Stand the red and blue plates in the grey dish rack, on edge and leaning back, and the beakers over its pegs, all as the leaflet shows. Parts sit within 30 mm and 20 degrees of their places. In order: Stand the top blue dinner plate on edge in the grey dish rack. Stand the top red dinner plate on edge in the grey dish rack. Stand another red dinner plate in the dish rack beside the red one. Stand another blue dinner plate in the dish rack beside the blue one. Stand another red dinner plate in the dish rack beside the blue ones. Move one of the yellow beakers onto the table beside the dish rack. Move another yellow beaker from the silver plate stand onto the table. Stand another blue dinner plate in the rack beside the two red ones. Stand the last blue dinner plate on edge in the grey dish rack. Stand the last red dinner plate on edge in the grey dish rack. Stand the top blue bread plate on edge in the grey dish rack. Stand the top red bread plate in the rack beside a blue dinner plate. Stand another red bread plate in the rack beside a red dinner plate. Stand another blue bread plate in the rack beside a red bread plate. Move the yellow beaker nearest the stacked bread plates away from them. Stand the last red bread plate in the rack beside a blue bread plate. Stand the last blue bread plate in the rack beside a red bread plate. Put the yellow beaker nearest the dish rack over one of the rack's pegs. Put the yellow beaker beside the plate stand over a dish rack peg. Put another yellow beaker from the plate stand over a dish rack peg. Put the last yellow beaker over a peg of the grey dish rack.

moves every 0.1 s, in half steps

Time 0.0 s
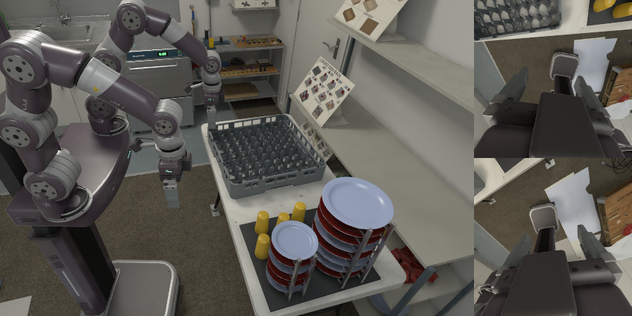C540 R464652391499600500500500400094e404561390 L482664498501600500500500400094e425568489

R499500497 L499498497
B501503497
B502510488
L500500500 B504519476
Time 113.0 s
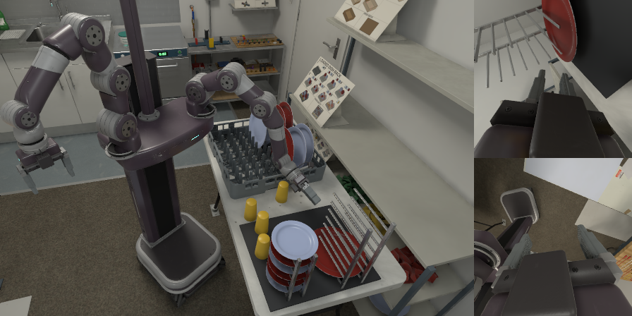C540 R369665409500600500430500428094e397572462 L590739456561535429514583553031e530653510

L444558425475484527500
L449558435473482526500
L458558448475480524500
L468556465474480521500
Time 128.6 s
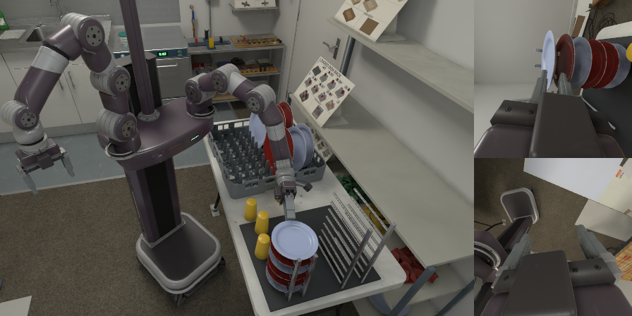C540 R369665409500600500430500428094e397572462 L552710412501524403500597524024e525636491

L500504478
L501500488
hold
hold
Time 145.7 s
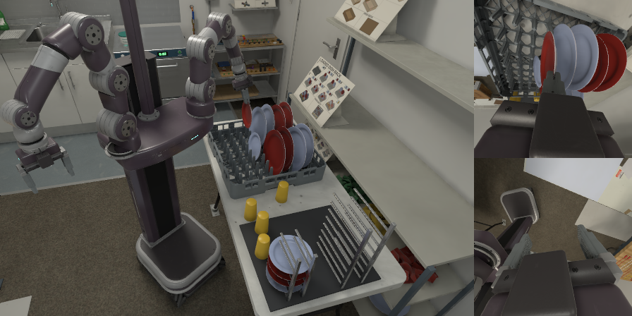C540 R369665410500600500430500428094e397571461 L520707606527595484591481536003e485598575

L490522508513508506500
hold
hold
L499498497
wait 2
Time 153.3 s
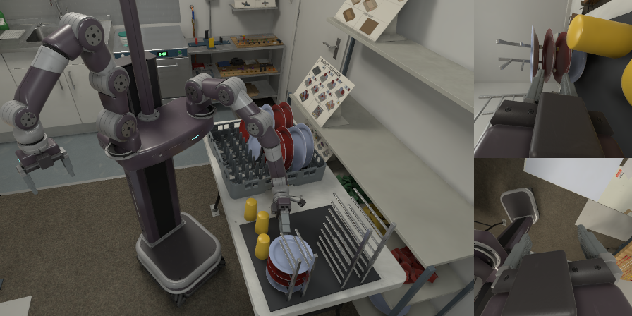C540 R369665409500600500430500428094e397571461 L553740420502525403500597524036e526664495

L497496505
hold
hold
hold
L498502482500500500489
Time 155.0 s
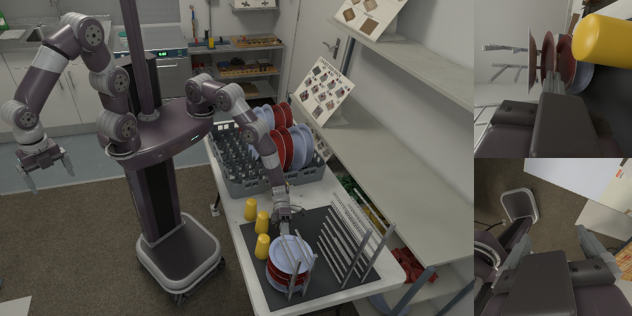C540 R369665409500600500430500428094e397571461 L552743410502524403500597524003e523670490

hold
hold
L501490517
L502482537
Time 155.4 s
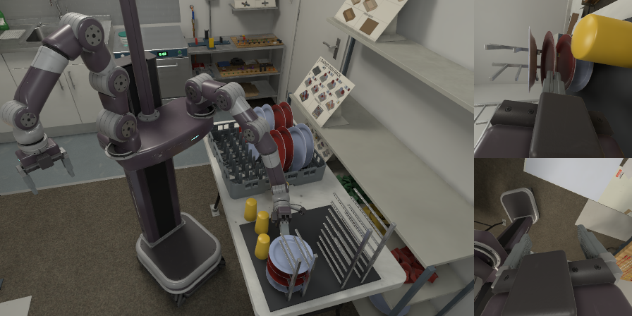C540 R369665409500600500430500428094e397571461 L552742411502525403500597525003e523669491

L503480564497500501500
L505488587
L507496605
L507496613
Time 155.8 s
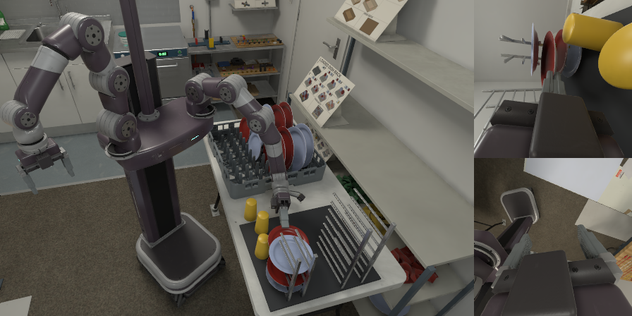C540 R369665409500600500430500428094e397571461 L554740430502524403499597524003e528663499

L509490614498498499500
L507480608501494496500
L504462606507490486500
L499448603513486477500
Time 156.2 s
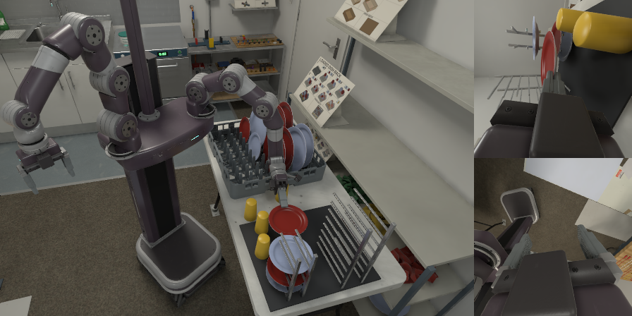C540 R369665409500600500430500428094e397571461 L555735453510527404505596528003e532655513

L495446602519488472500
L492456603521494468500
L491464597524500468500
L492470588524504471500
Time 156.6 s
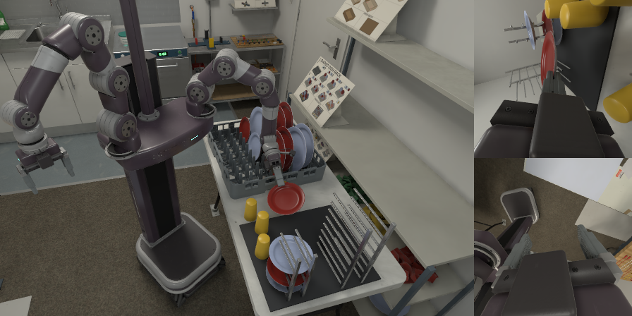C540 R369665409500600500430500428094e397571461 L554727474522539410523587544003e530637526

L494478575528508473500
L496484567529510474500
L496486557530512477500
L497486551532514478500
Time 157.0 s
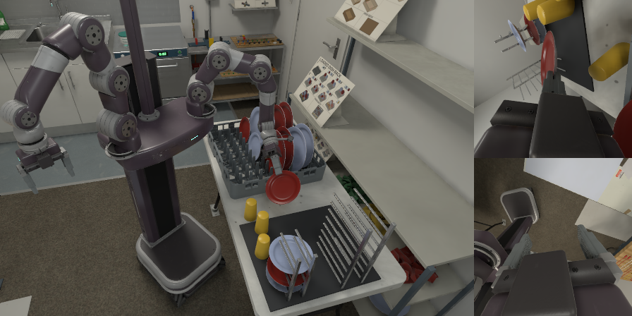C540 R369665409500600500430500428094e397571461 L553723487524553419541571558003e526626535

L498484547532518481500
L499482545532518481500
L497478544531518482500
L495476544531520482500
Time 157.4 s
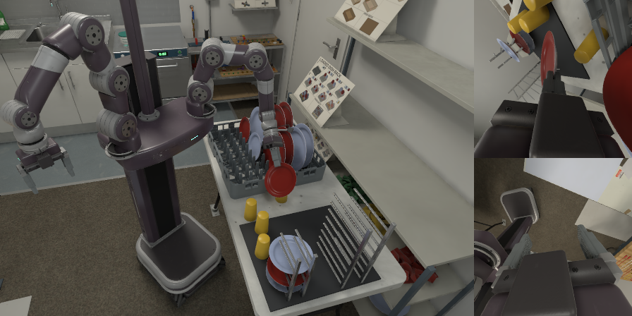C540 R369665409500600500430500428094e397571461 L553720495522566428555552565003e521615537

L495472544531520482500
L493470546531520482500
L492468548530520484500
L488468550533520483500
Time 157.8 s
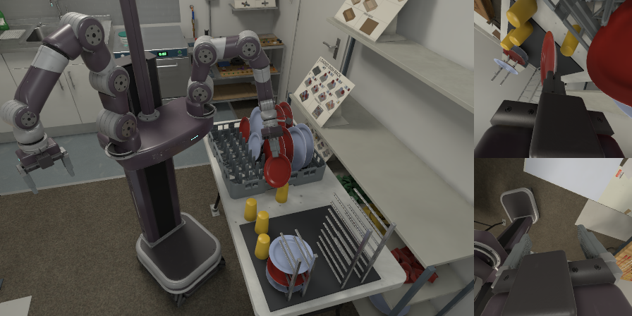C540 R369665409500600500430500428094e397571461 L551715505522578441570530565003e514605538

L488468550533520483500
L485468552532520485500
L483472554532520485500
L482476556533520486500
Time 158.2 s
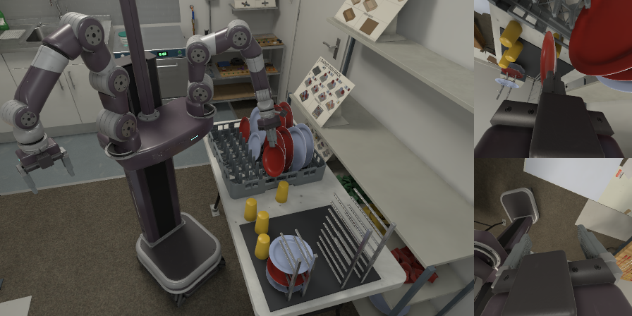C540 R369665409500600500430500428094e397571461 L548708517525588459582504558003e504595539

L480480556534520489500
L479484553533520491500
L478494551533522491500
L480504544532522495500
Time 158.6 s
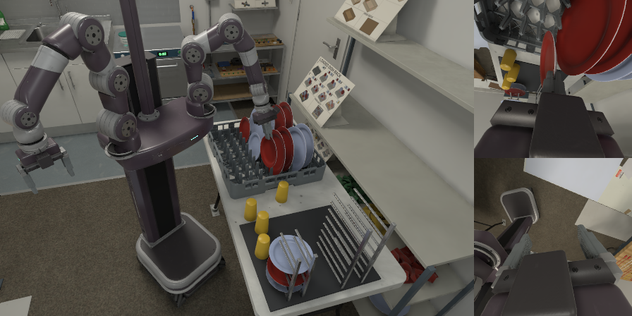C540 R369665409500600500430500428094e397571461 L544706526526593474588488546003e497590539

L484514535527518499500
L489520524522514500500
L494514513513508502500
hold
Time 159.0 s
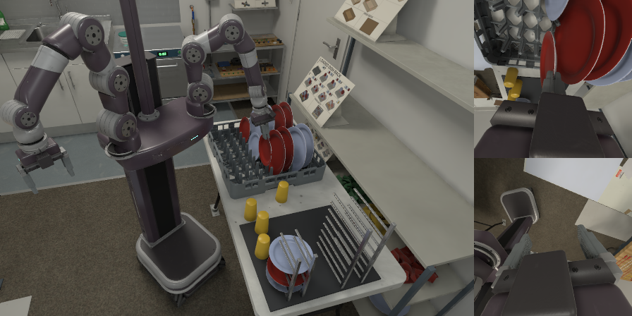C540 R369665409500600500430500428094e397571461 L541709532524596486592482534003e498590538

hold
hold
hold
L504528498501500496500
L505558496502500494500
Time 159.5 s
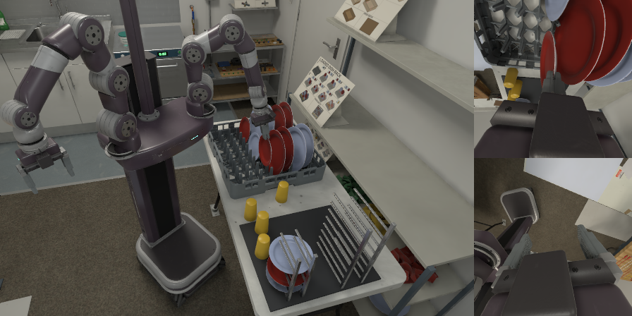C540 R369665409500600500430500428094e397571461 L541711532525596487592481534003e498592538

L504574498501500498500
L503570499501500503500
L506564502497500508500
L508552503496500509500
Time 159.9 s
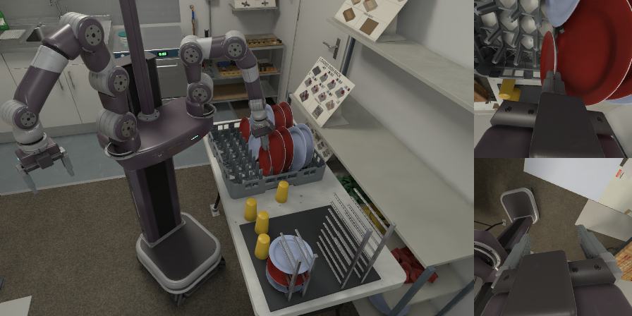C540 R368665409500600500430500428094e397571461 L542726531523596487592482534003e502606538

L509538504496498509500
L508528503497498508520
L504514501
L500504500
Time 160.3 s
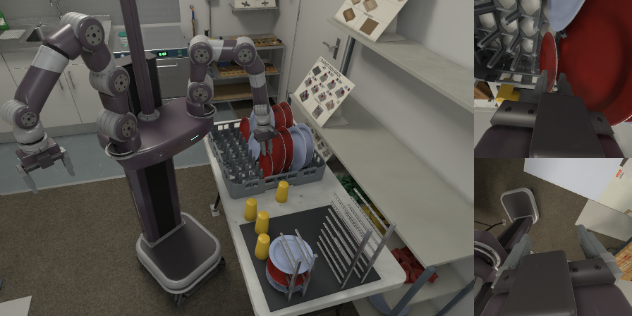C540 R369665410500600500430500428094e397571461 L544732532518597485593489535023e510611539

hold
hold
hold
hold
hold
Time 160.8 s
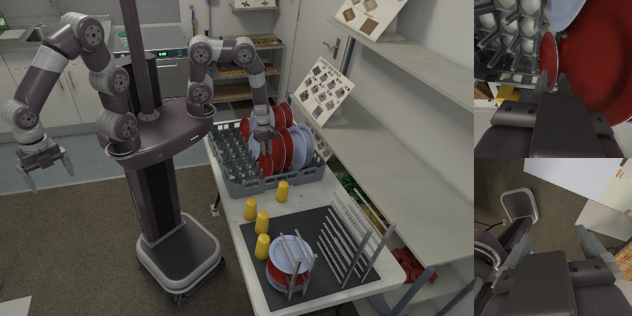C540 R369665409500600500430500428094e397571461 L544733532518597485593488535023e510611539

hold
L501500498
hold
hold
hold
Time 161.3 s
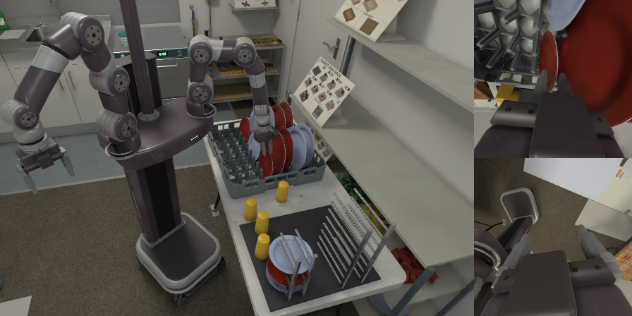C540 R369665409500600500430500428094e397571461 L544733532518597485593488535023e510611539

L494470506
L490442508499500502500
L488430492489492502500
L489438473477482506500
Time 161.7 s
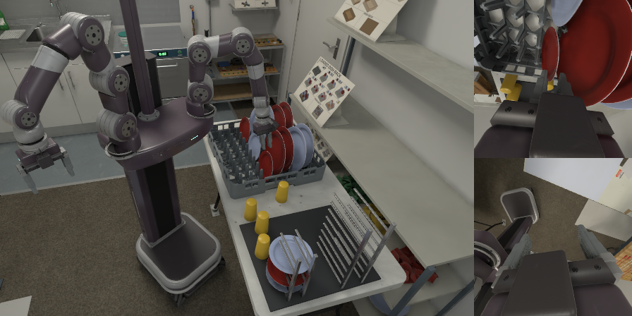C540 R369665409500600500430500428094e397571461 L542722531518596480592491539023e507602540

L495458453472478510500
L499478437470478516503
L504496426471480519500
L505504420471482519504
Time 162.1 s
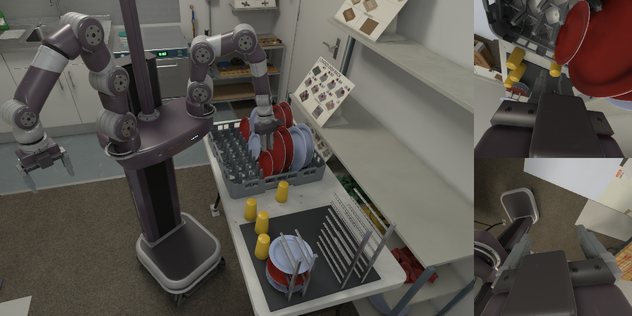C540 R369665409500600500430500428094e397571461 L542718518512592464584510553028e510599538

L507508413470482521500
L507508413471480522500
L508510412471480522500
L509510410471482522504
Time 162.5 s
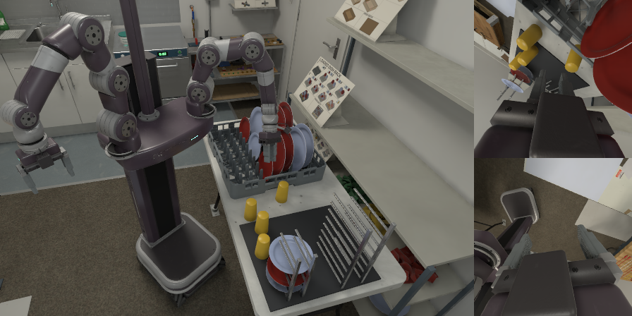C540 R369665409500600500430500428094e397571461 L544720500504585447573533559032e518605533

L509512410470482523500
L510512408470482523500
L512510410473482523500
L511508411473482523504
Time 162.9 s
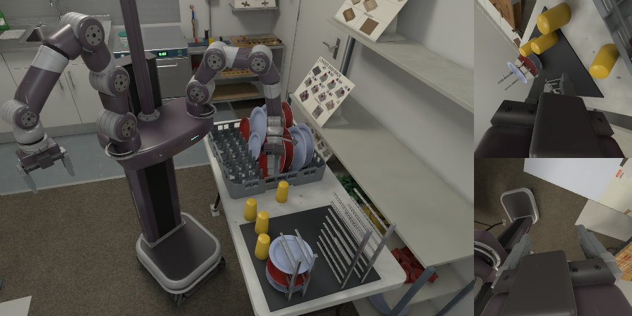C540 R369665409500600500430500428094e397571461 L546723481498574432558556559036e525614526

L511508411472482524500
L511508411472482524500
L512508410473480523500
L513506412473480523500
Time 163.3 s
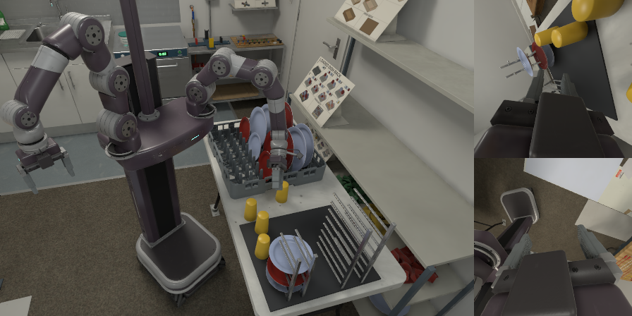C540 R369665409500600500430500428094e397571461 L548725464495561421542573554036e529624517

L513506412472482524500
L512506410472482524500
L511508407473482523500
L510508406473482523500
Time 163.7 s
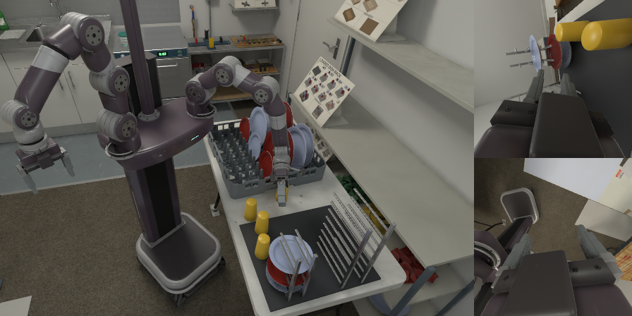C540 R369665409500600500430500428094e397571461 L551727443497542409519589541036e531636508

L509508403473482523500
L508508402474484521500
L504510414478486519500
L499508432484490513500
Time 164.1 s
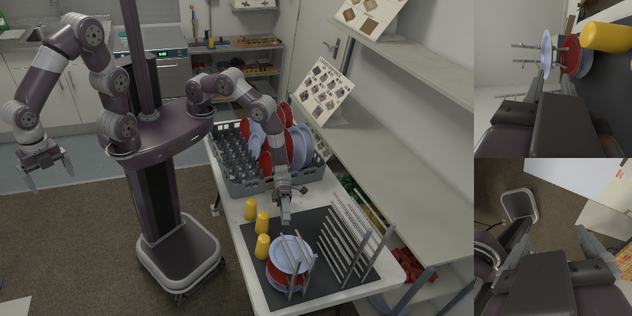C540 R369665409500600500430500428094e397571461 L553729424500527404502596527036e528650497

L498504463491492506500
L499498487496496502500
hold
hold
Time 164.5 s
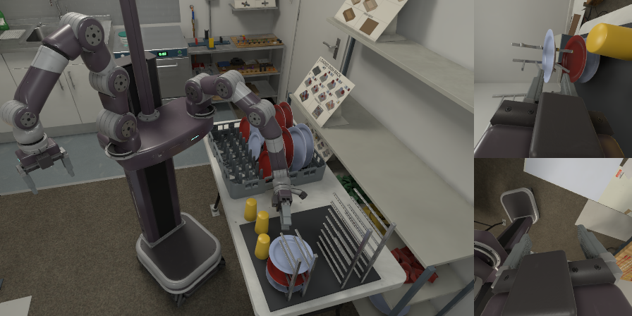C540 R369665409500600500430500428094e397571461 L553729421502524403500597524036e527653495

hold
hold
L501504481500500500488
L500506464
L499508458
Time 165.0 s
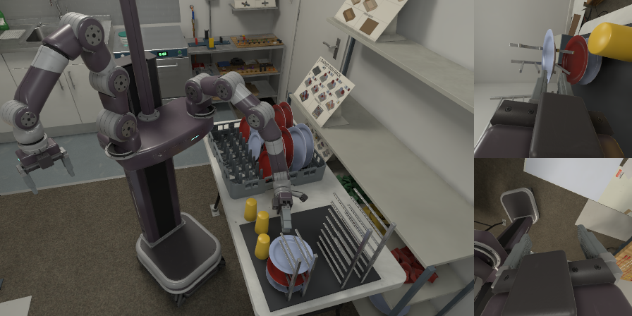C540 R369665409500600500430500428094e397571461 L553731417502524403499597524024e526655493

L500506464
L500506471
L501504481
L499500490
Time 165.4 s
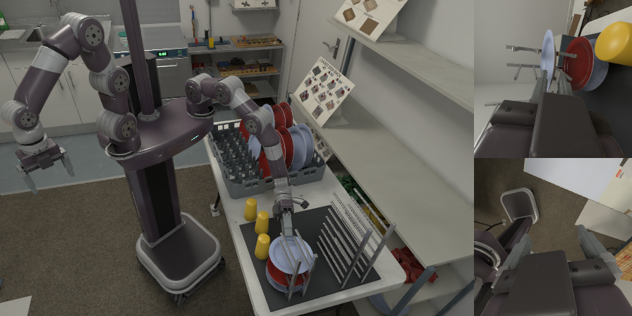C540 R369665409500600500430500428094e397571461 L553732410502524403499597524024e524659490

hold
L499498502
L499498502500500500476
hold
